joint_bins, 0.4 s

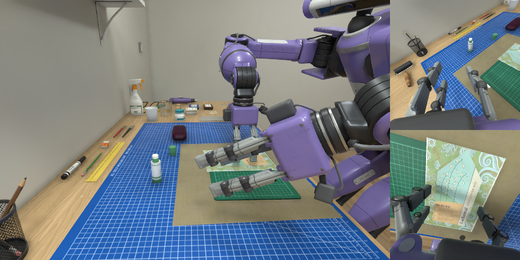R joints 124 42 -94 105 -89 72 -91, 511 66 34, -1 0 -100, 1 -100 0, 116. L joints 10 79 24 107 102 -36 -27, 627 396 157, 75 -43 -50, -50 -87 0, 58. Torso joints 323. Camera 684 744 339, -3 -95 -31, -100 3 -1

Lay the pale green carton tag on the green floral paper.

140 137 139 134 143 140 125 231 128 128 128 128 128 128 128 115 128
